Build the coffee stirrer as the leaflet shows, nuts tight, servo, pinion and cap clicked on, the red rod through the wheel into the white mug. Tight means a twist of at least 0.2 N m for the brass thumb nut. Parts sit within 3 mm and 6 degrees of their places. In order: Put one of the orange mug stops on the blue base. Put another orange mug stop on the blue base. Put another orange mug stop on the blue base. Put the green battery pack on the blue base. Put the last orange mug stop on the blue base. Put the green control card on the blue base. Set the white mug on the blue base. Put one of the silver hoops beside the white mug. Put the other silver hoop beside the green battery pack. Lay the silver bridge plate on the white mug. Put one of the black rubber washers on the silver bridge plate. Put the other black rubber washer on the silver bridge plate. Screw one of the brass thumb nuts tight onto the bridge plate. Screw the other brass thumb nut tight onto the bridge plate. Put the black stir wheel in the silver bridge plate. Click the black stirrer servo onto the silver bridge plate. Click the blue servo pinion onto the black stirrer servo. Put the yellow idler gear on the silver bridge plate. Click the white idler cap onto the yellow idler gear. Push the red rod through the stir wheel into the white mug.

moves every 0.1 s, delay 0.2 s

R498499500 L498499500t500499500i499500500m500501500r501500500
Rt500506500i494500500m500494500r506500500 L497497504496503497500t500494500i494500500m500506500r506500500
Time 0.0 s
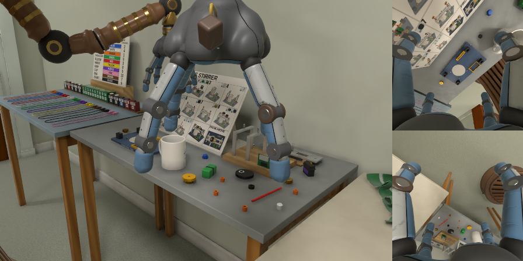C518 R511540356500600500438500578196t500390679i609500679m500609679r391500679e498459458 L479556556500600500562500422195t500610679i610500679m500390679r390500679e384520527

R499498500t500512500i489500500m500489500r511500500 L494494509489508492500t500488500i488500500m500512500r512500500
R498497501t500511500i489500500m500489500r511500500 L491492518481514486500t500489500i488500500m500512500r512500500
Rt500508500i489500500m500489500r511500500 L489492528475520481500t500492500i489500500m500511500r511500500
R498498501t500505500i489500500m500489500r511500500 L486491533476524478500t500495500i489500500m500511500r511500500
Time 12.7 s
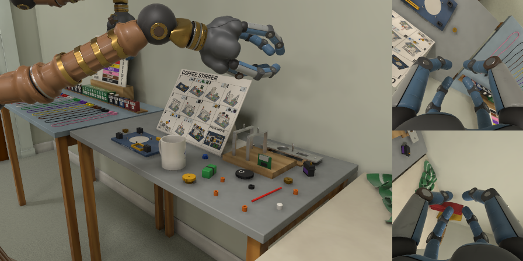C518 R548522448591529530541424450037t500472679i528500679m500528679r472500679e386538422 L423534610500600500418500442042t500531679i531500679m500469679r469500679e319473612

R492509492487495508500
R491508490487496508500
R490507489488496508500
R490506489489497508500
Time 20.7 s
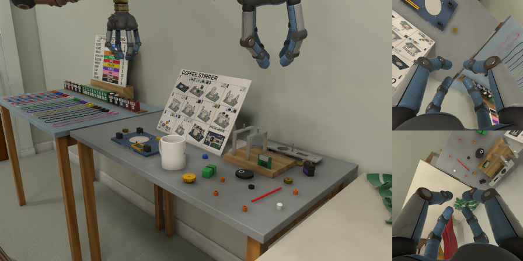C518 R544518423517597516582477553037t500472679i528500679m500528679r472500679e462479339 L423534609500600500418500442042t500531679i531500679m500469679r469500679e319473612

R491510476496504505500e500480489
R491509477496504505500e499482490
R491508479497504505500e499485492
R492507481497504504500e500486494
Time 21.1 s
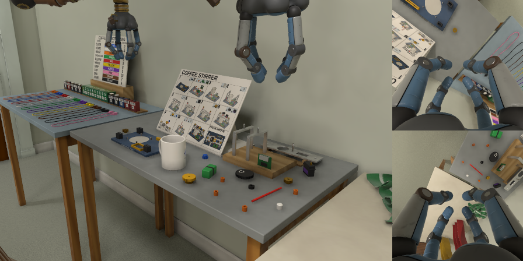C518 R541525411509599508587488549037t500472679i528500679m500528679r472500679e461470333 L423534609500600500418500442042t500531679i531500679m500469679r469500679e319473612

R492506483497504503500e501487495
R493504486497503503500e501489496
R494502489498502502500e502492498
R495502492499502502500e502494499
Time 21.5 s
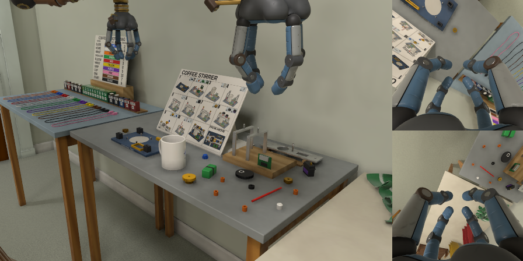C518 R538528402503600503590496543037t500472679i528500679m500528679r472500679e459463329 L423534609500600500418500442042t500531679i531500679m500469679r469500679e319473612

R496501495499501501500
R498499497
R498499499
hold
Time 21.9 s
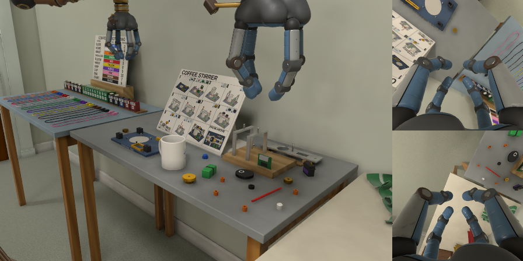C518 R536530398500600500591500541037t500472679i528500679m500528679r472500679e459461327 L423534609500600500418500442042t500531679i531500679m500469679r469500679e319473612

hold
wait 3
R497498501
hold
R498498501
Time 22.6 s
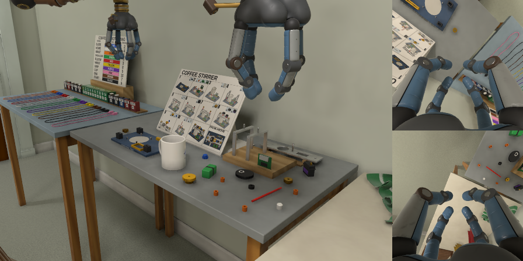C518 R536530398500600500591500541037t500472679i528500679m500528679r472500679e459461327 L423534609500600500418500442042t500531679i531500679m500469679r469500679e319473612

hold
hold
B501500500
B505500502
B514500505
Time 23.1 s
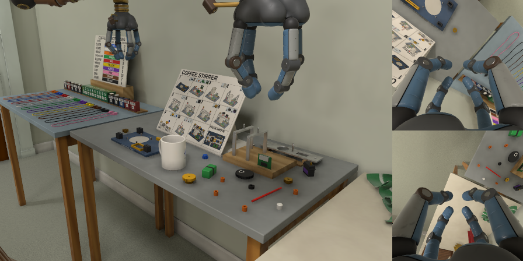C518 R536530399500600500591500541037t500472679i528500679m500528679r472500679e459461327 L423534609500600500418500442042t500531679i531500679m500469679r469500679e319473612

B523500508
B531500510
B537500512
B542500514
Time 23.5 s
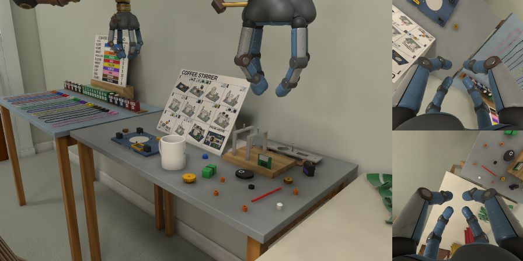C518 R542529406501600500590499543037t500472679i528500679m500528679r472500679e465461332 L426534615500600500419500441042t500531679i531500679m500469679r469500679e322473615

B544500515
B544500515
B542500514
B538500513
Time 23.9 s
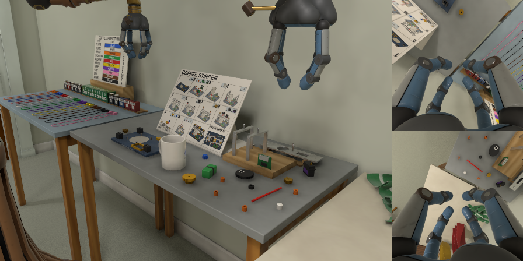C518 R559530427500600500588500547037t500472679i528500679m500528679r472500679e484461349 L434534631500600500422500437042t500531679i531500679m500469679r469500679e329473625

B533500511
B527500509
B519500506
B509500503
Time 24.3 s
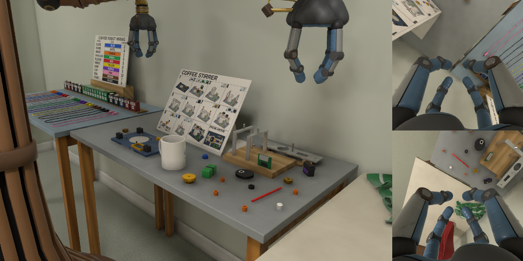C518 R572530445500600500587500550037t500472679i528500679m500528679r472500679e501461365 L440534644500600500424500435042t500531679i531500679m500469679r469500679e335473635

hold
hold
hold
hold
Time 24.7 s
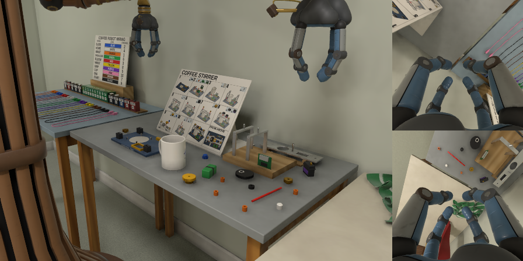C518 R575530449500600500586500551037t500472679i528500679m500528679r472500679e506461370 L441534647500600500425500434042t500531679i531500679m500469679r469500679e336473638

hold
hold
hold
hold
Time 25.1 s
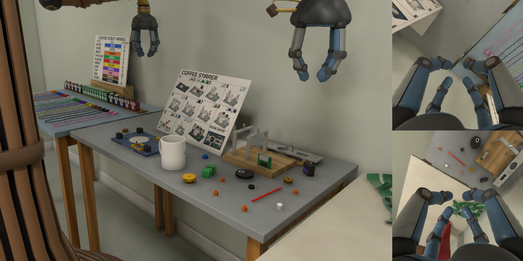C518 R575530449500600500586500551037t500472679i528500679m500528679r472500679e506461370 L441534647500600500425500434042t500531679i531500679m500469679r469500679e337473638

R497498499
R498501500 L498502500
R499509500e503510503 L499510500e503509500
R499517501e503518502 L499518500e503518500
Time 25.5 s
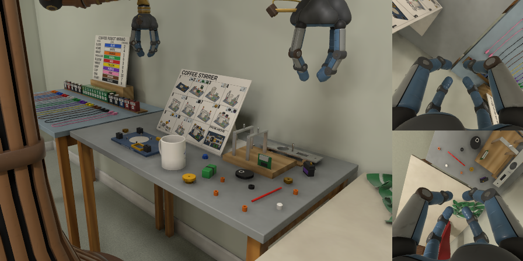C518 R575530449500600500586500551037t500472679i528500679m500528679r472500679e506461370 L440534647500600500425500434042t500531679i531500679m500469679r469500679e337473638

R499522501e502523502 L499523500e502523500
R499523500e502523502 L499523501e502522500
R498522500e502522502 L498522500e502522500
R498517500e502520501 L498518499e502520501
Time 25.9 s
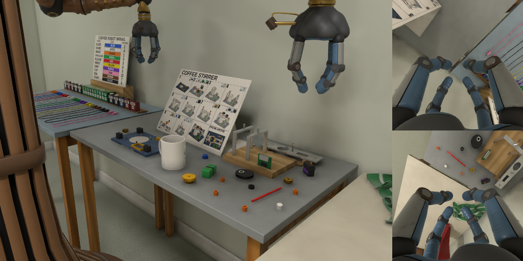C518 R575538449500600500586500551037t500472679i528500679m500528679r472500679e506467370 L441543647500600500425500434042t500531679i531500679m500469679r469500679e337480638

R498509500e503514501 L498510500e502514502
hold
hold
hold
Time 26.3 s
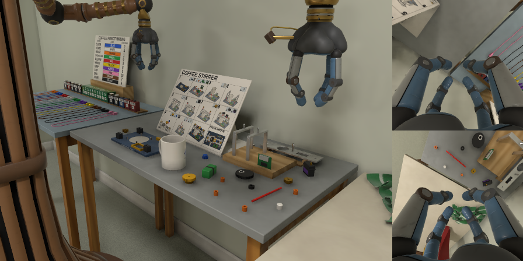C518 R575545449500600500586500551037t500472679i528500679m500528679r472500679e506476370 L441550647500600500425500434042t500531679i531500679m500469679r469500679e337489638

hold
hold
R489508500
R479518501
R471527502
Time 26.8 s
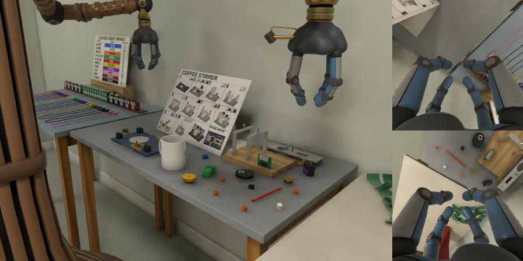C518 R575545449500600500586500551037t500472679i528500679m500528679r472500679e506476370 L441549647500600500425500434042t500531679i531500679m500469679r469500679e337489638

R465532503
R462535503e479519495
R462535503e484508494
R462535503e495489492
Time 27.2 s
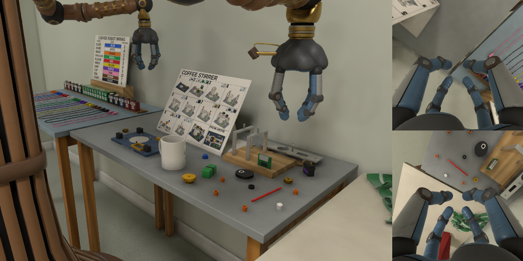C518 R563557450500600500586500551037t500472679i528500679m500528679r472500679e498484368 L441549647500600500425500434042t500531679i531500679m500469679r469500679e337489638

R462535503e502479491
R462535503e503483494
R462535503e501492497
R462535502e501498500
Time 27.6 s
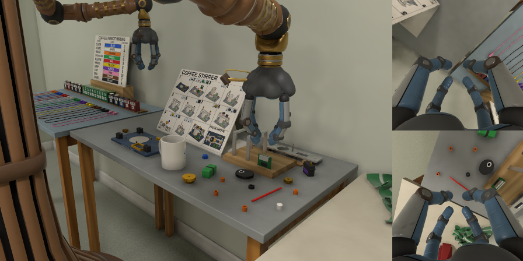C518 R547573451501600500586499551037t500472679i528500679m500528679r472500679e494481363 L440549647500600500425500434042t500531679i531500679m500469679r469500679e337489638

R462535502e509492503
R463535503e520485507
R466533503e525485511
R474527502e522491512
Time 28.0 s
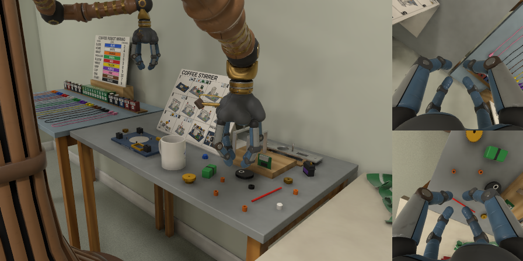C518 R530589452501600500586499551037t500472679i528500679m500528679r472500679e495478363 L440549647500600500425500434042t500531679i531500679m500469679r469500679e337489638

R483519500e517495511
R491510499e510498507 L499499499
R496502499
hold
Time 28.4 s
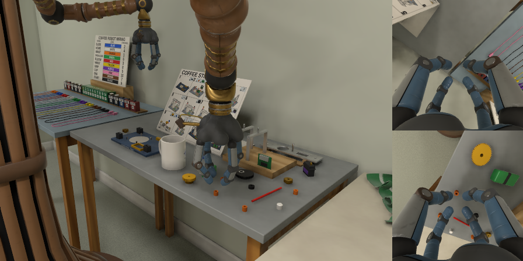C518 R519602453501600500586499551037t500472679i528500679m500528679r472500679e504474368 L441550647500600500425500434042t500531679i531500679m500469679r469500679e337489638

hold
hold
hold
R500500500
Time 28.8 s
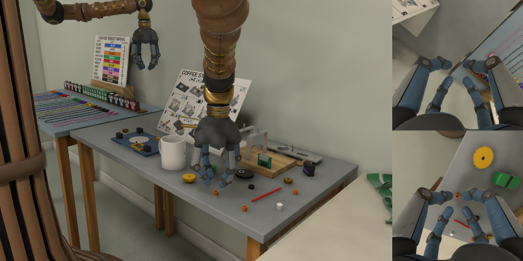C518 R518603453500600500586500551037t500472679i528500679m500528679r472500679e505474368 L441549647500600500425500434042t500531679i531500679m500469679r469500679e337489638

R500500500
hold
hold
R499507499
R499514499500500501500
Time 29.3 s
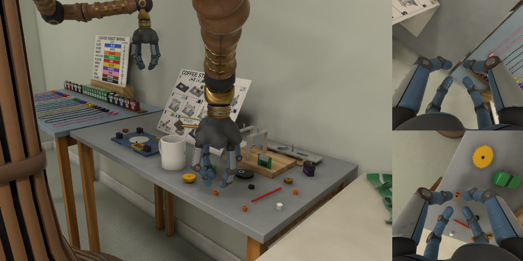C518 R519603453500600500586500551037t500472679i528500679m500528679r472500679e505474368 L441549647500600500425500434042t500531679i531500679m500469679r469500679e337489638

R498515499
R499512498
R499507499
hold
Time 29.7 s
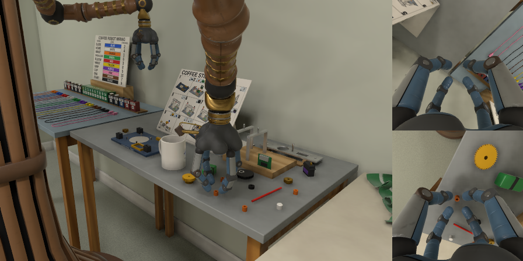C518 R518608453499600500586501551037t500472679i528500679m500528679r472500679e505477369 L441549647500600500425500434042t500531679i531500679m500469679r469500679e337489638

hold
hold
R499500500
R499502500
R499504500
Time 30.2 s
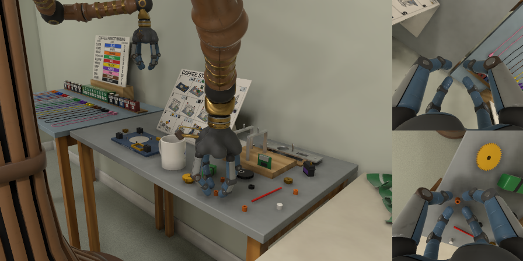C518 R518610453499600500586501551037t500472679i528500679m500528679r472500679e504478370 L441549647500600500425500434042t500531679i531500679m500469679r469500679e337489638

R499504500
R499504499
R499504499
R499499500
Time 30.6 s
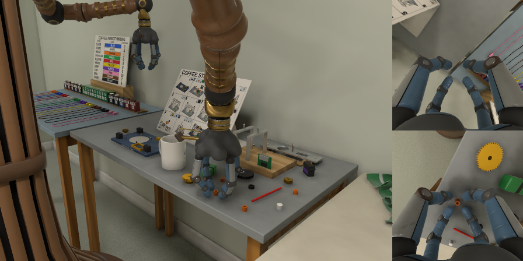C518 R518612453499600500586501551037t500472679i528500679m500528679r472500679e504479370 L441549647500600500425500434042t500531679i531500679m500469679r469500679e337489638

hold
hold
hold
hold
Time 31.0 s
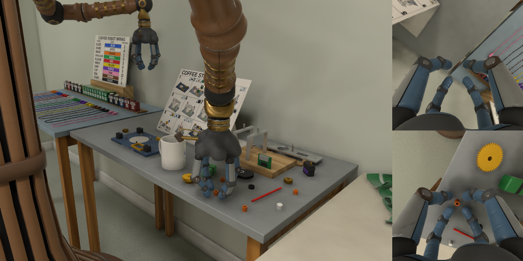C518 R518612453499600500586501551037t500472679i528500679m500528679r472500679e504480370 L441550647500600500425500434042t500531679i531500679m500469679r469500679e337489638

hold
R499501498500500499500t500504500i497500500m500497500r503500500
R499503498t500505500i495500500m500495500r505500500
Rt500505500m500495500r505500500
Rt500505500i495500500m500495500r505500500
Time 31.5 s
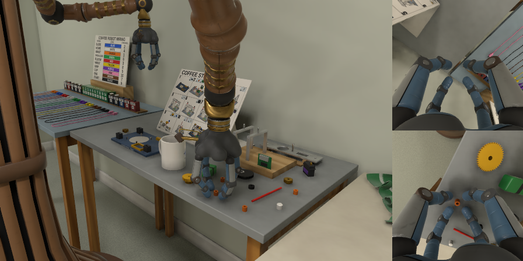C518 R518612453500600500586500551036t500473679i528500679m500528679r473500679e504480370 L441549647500600500425500434042t500531679i531500679m500469679r469500679e337489638

Rt500505500i495500500m500495500r505500500
Rt500505500i495500500m500495500r505500500
Rt500505500i495500500m500495500r505500500
Rt500505500i495500500m500495500r505500500
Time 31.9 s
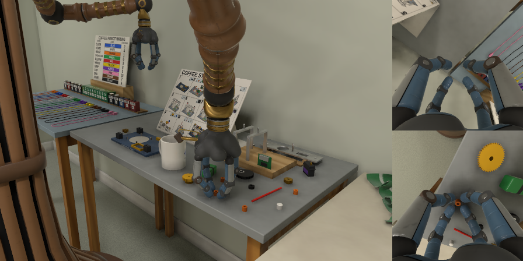C518 R518612453500600500586500551023t500479679i521500679m500522679r479500679e504480370 L440550647500600500425500434042t500531679i531500679m500469679r469500679e337489638

Rt500505500i495500500m500495500r505500500
Rt500505500i495500500m500495500r505500500
Rt500500499i497500500m500499500r505500500
Rt500503498i496500497m500495497r504500497
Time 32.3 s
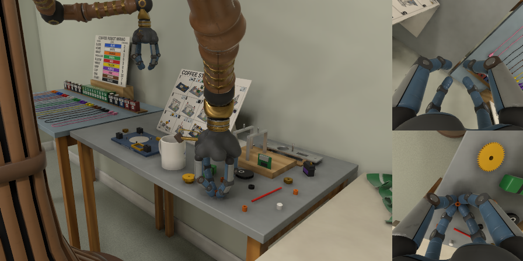C518 R518612453500600500586500551011t500485679i516500679m500516679r484500679e504480370 L440550647500600500425500434042t500531679i531500679m500469679r469500679e337489638

Rt500507496i490500494m500490494r509500494
Rt500511494i485500491m500485491r514500491
hold
hold
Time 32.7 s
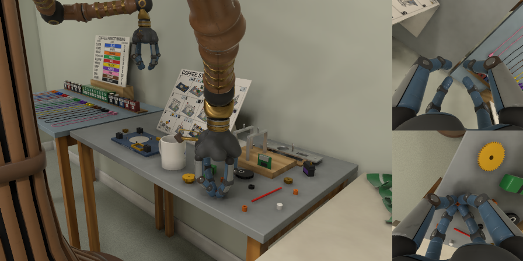C518 R518612453500600500586500551009t500486679i514500679m500514679r486500679e504480370 L441550647500600500425500434042t500531679i531500679m500469679r469500679e337489638

R499489499t500509495
R499474499
R498459501
R496451503500499500500
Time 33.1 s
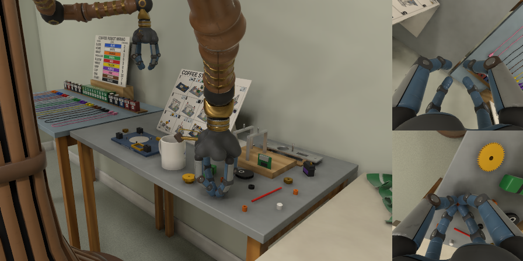C518 R518610452500600500586500551008t500487678i514500678m500514678r487500678e504479369 L441550647500600500425500434042t500531679i531500679m500469679r469500679e337489638

R489452512500497500500e511471499
R481459523500494500500e517482508
R474471533500492500500
R469483540500490501500
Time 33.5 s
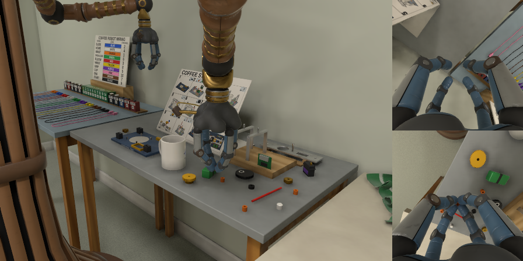C518 R516591455501600500585499552008t500487678i514500678m500514678r487500678e505466366 L441549647500600500425500434042t500531679i531500679m500469679r469500679e337489638

R467492543499489501500
R466497543499489500500
R465500543500489500500
R465501543500489500500
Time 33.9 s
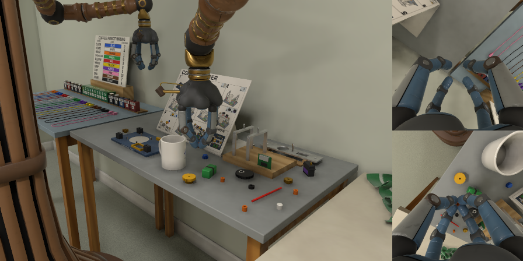C518 R504582471500600500577500564008t500487678i514500678m500514678r487500678e515470376 L441549647500600500425500434042t500531679i531500679m500469679r469500679e337489638

R466501543500489500500e523531553
R466501543501489500500e520529556
R466501543501489500500
R466501542500489500500
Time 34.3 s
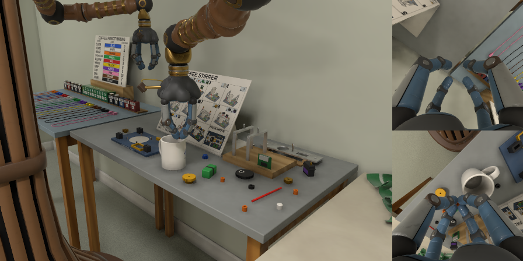C518 R489582490501600500565500576008t500487678i514500678m500514678r487500678e525485397 L441549647500600500425500434042t500531679i531500679m500469679r469500679e337489638

R466501542500489500500
R467501543500489500500
R467501542501490500500
R466501542501490500500
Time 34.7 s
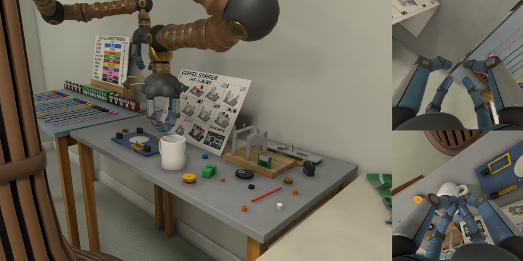C518 R474583510500600500551500586008t500487678i514500678m500514678r487500678e530498424 L441550647500600500425500434042t500531679i531500679m500469679r469500679e337489638

R466501542501489500500e492518561
R467503541501489500500e490515560
R468508540501489500500e485515555
R470515538501490500500e482514548
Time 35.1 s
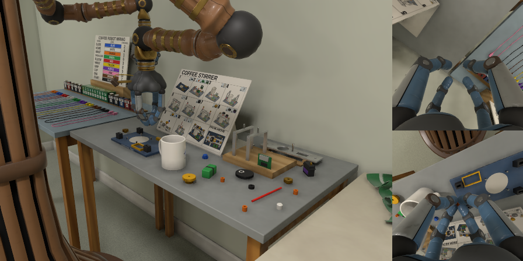C518 R459583529500600500536500593008t500487678i514500678m500514678r487500678e527508451 L440549647500600500425500434042t500531679i531500679m500469679r469500679e337488638

R479529527501493500500e483513531
R488540514501496500500e487512513
R496537505e491510502
R500528500e495506496
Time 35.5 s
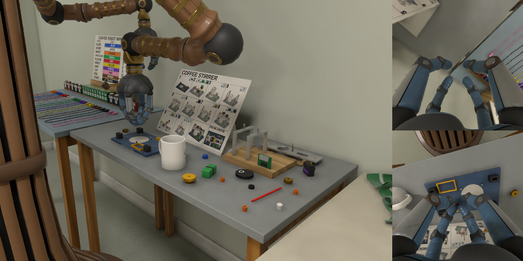C518 R446591545501600499522501598008t500487678i514500678m500514678r487500678e519515473 L440550647500600500425500434042t500531679i531500679m500469679r469500679e337489638

R502515498
R502504498
hold
hold
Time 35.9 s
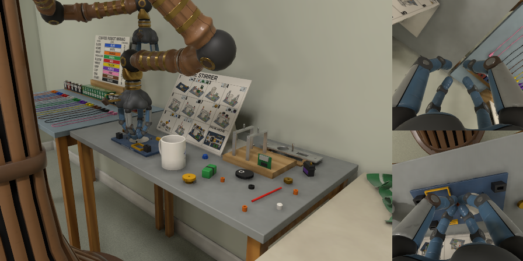C518 R445604546501600499521500598008t500487678i514500678m500514678r487500678e516518473 L440549647500600500425500434042t500531679i531500679m500469679r469500679e337488638

hold
hold
R500500497
hold
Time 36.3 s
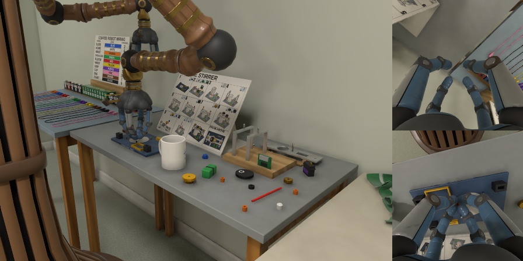C518 R445604547501600500521500598008t500487678i514500678m500514678r487500678e516518473 L440550647500600500425500434042t500531679i531500679m500469679r469500679e337489638

hold
Ri486501492m499486492r513499492
hold
hold
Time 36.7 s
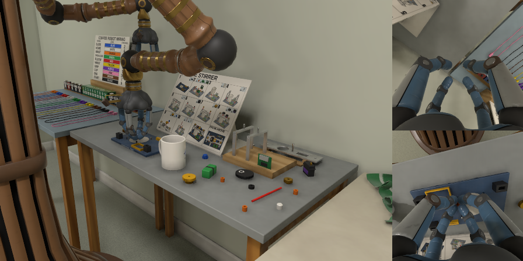C518 R445604546501600500521500598008t500487678i514500678m500514678r487500678e516518473 L440550647500600500425500434042t500531679i531500679m500469679r469500679e337489638

R500502498
R499504498500500501500
R499504498
R500504498
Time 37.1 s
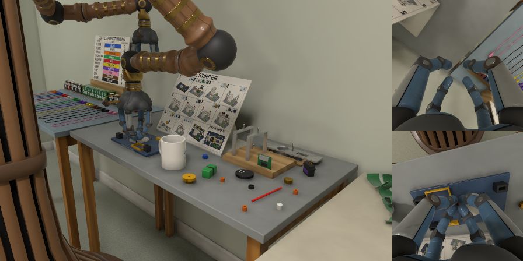C518 R445605546500600500521500598008t500487678i514500678m500514678r487500678e516518472 L440550647500600500425500434042t500531679i531500679m500469679r469500679e337489638

R500504498
R499504499
R499503499
hold
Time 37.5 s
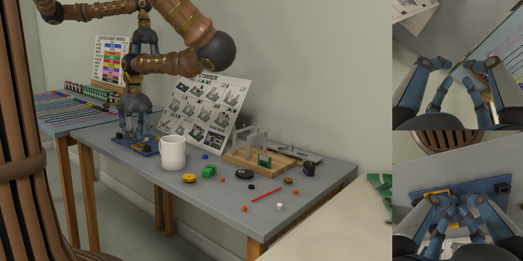C518 R445607546500600500521500598008t500487678i514500678m500514678r487500678e516519472 L440550647500600500425500434042t500531679i531500679m500469679r469500679e337489638

R500500498
hold
hold
R500499499t500505497i493500496m500493496r507500496
